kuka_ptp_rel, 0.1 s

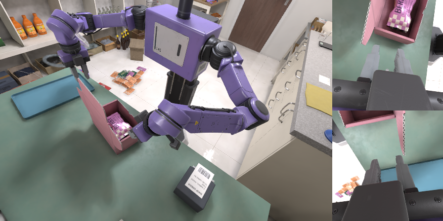R joints 76 44 118 102 -43 -137 25, 503 -177 1042, -1 5 -100, 99 -14 -1, 30. L joints 69 54 124 94 -41 -106 -19, 535 194 1044, -1 -55 -84, -100 0 1, 30. Torso joints 768. Base. Camera 745 414 1502, -58 -34 -74, -62 77 14

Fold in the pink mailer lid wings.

R: PTP_REL {A1 -0.73, A2 -0.59, A3 -0.31, A4 -1.03, A5 -2.01, A6 1.47, A7 -1.69}
L: PTP_REL {A1 0.21, A2 -2.27, A3 -0.56, A4 -3.23, A5 -0.56, A6 -0.31, A7 -2.06}
